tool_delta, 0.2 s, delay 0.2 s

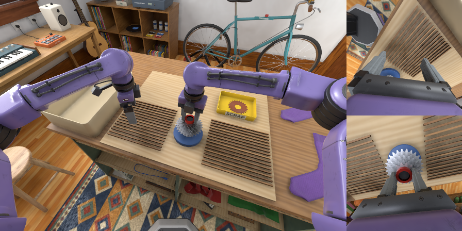R 69 481 390, -1 100 0, 92 0 -38, 42. L -162 447 400, 0 100 0, -19 0 98, 94. Base. Head 0 50. Camera 1432, 0 77 64, 100 0 0

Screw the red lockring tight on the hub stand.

R500500500499500616483 L499500500 B500500500
